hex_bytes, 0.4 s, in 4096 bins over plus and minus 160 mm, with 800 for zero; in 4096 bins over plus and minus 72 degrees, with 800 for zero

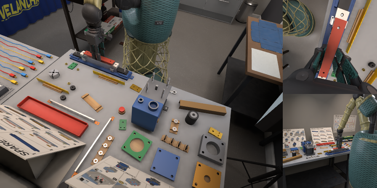R -194 585 731, 0 100 0, -41 0 -91, 29. Base. Camera 668, 6 78 62, 100 -8 0

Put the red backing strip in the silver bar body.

80080D8588018017F2FEE800800800
